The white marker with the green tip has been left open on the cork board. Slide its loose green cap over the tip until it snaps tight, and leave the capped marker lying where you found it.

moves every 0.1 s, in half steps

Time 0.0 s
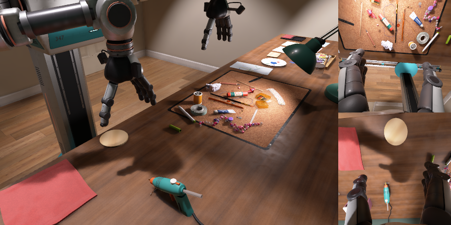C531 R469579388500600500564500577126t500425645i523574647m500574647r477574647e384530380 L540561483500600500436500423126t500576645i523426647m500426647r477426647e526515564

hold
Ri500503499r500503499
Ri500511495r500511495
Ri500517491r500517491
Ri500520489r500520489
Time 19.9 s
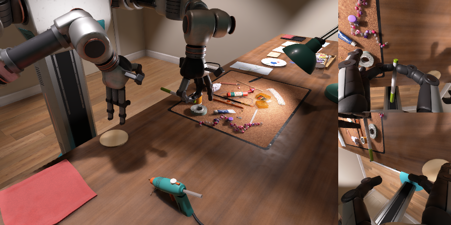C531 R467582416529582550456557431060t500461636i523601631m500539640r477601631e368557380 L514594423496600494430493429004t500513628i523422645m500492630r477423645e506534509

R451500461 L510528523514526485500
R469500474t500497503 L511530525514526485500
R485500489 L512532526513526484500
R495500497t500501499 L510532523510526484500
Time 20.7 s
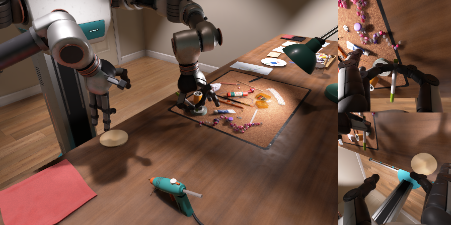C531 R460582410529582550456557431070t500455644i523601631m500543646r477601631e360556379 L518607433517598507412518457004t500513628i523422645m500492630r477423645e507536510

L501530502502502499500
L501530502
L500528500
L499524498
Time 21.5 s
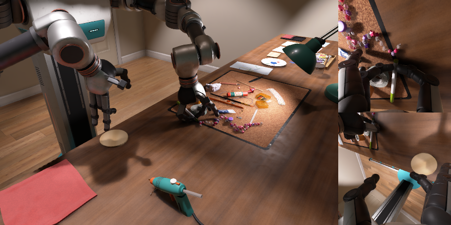C531 R460582410528582550456557431070t500455644i523601631m500543646r477601631e360556379 L519617433518598507411519458004t500513628i523422645m500492630r477422645e505541509

L500504500
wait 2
Lt500493496m500513492
L500502500t500500501m500501500
Lt500501500m500499500
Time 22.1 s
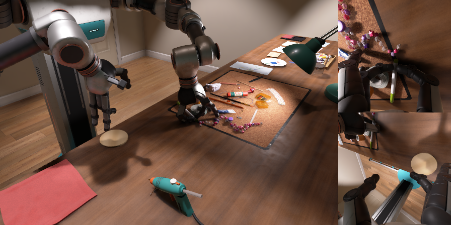C531 R460582411528582550456557431070t500455644i523601631m500543646r477601631e360556379 L519617433518598507411519458004t500513628i523422645m500491631r477423645e505541509

Lt500502500m500498500
Lt500503500m500498500
Lt500503500m500498500
Lt500510501i500490495m500490500r500490495
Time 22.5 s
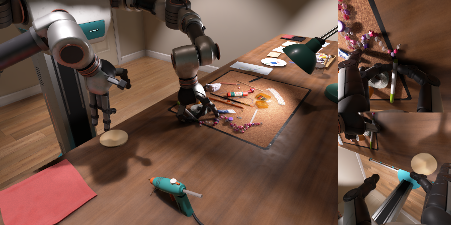C531 R460582410528582550456557431070t500455644i523601631m500543646r477601631e360556379 L519617433518598507411519458009t500515628i523422645m500489631r477423645e505541509

Lt500511502i500484491r500484491
Lt500511502i500480488m500493500r500480488
Lt500510503i500487491r500487491
Li500490492r500490492
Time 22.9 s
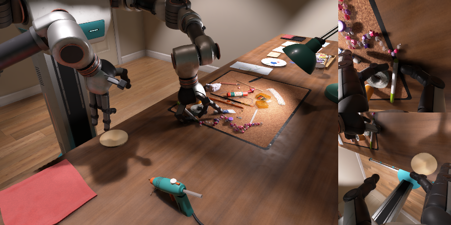C531 R460582411529582550456557431070t500455644i523601631m500543646r477601631e360556379 L519617433518598507411519458024t500522627i523404635m500480631r477404635e506541509

Lt500507503i500494495r500494495
L499502498i500495496r500495496
L499498498
L497486500t500504503i500499499r500499499
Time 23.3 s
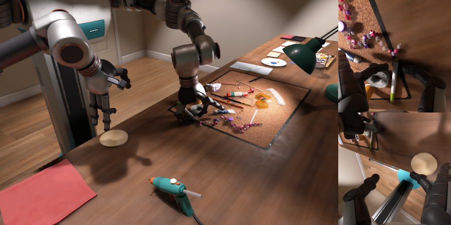C531 R460582411528582550456557431070t500455644i523601631m500543646r477601631e360556379 L519617433517598507411519458028t500526629i523398630m500480631r477398630e506541509

L500468500
L501448502t500505500m500493500
L501430504t500507501m500488500
L506420516t500510506m500483507
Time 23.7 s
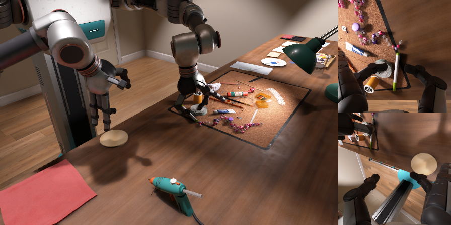C531 R460582410529582550456557431070t500455644i523601631m500543646r477601631e360556379 L519606433518598507411519458038t500531630i523397629m500475631r477397629e508535511

L512418532t500515515m500485513
L516428549t500511512
R501500502 L522442563m500493508
L523462564
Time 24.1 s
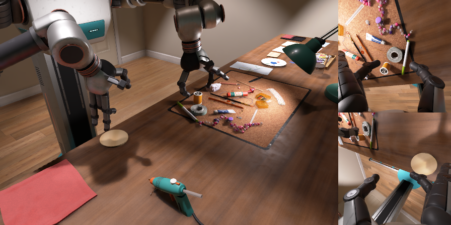C531 R460582411529582550456557431070t500455644i523601631m500543646r477601631e360556379 L522590443518598507411519458067t500544643i523397629m500460644r477397629e515526522

L521480558
L514492544m500499501
L508498525
L503500510
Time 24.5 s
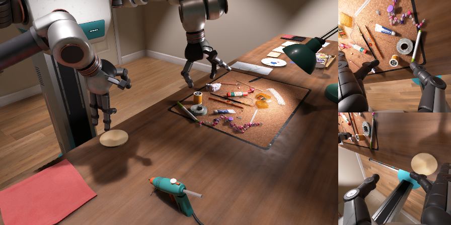C531 R460582411529582550456557431070t500455644i523601631m500543646r477601631e360556379 L525587452518598507411519458070t500545644i523397629m500457645r477397629e520524531

hold
hold
hold
hold
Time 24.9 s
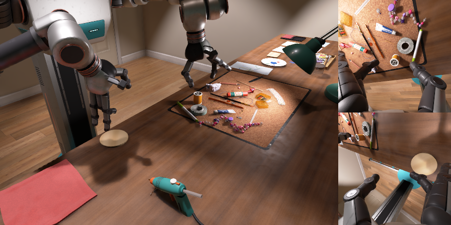C531 R460582411528582550456557431070t500455644i523601631m500543646r477601631e360556379 L525587453518598507411519458070t500544644i523397629m500457646r477397629e520524532

hold
hold
hold
hold
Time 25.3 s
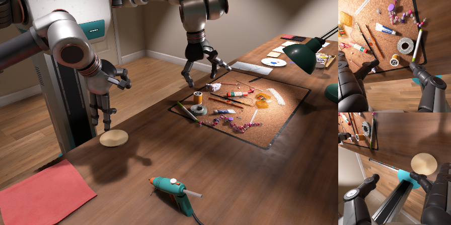C531 R460582411528582550456557431070t500455644i523601631m500543646r477601631e360556379 L525587453518598507411519458070t500544644i523397629m500457646r477397629e520524532

done
